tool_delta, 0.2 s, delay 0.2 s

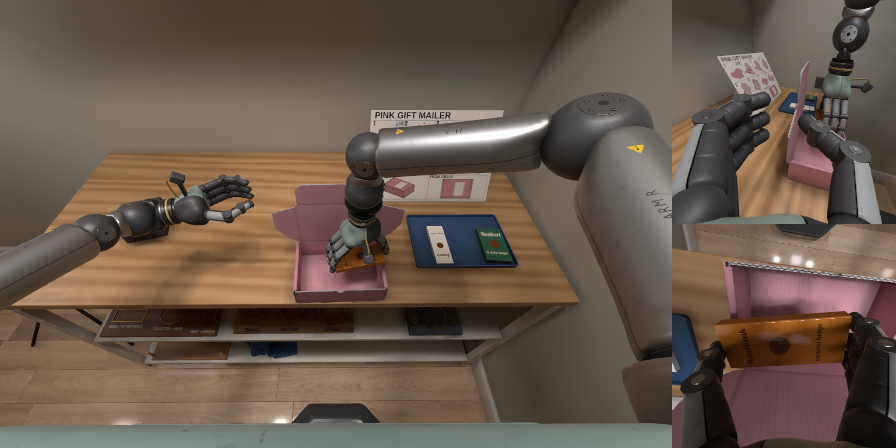R 57 598 380, 1 100 0, -98 1 -21, 125, tips 0 -72 145, 23 71 147, 0 71 147, -23 71 147. L -213 465 455, 96 0 29, 29 1 -96, 30, tips 0 25 145, 23 -23 147, 0 -23 147, -23 -23 147. Base. Camera 719, 0 78 63, 100 0 0

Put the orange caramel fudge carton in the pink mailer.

R486546500500499519485t500509503i500495502m500496501r500496501 L501500500500500500501t500500500i500500500m500499500r500500500 B500500500
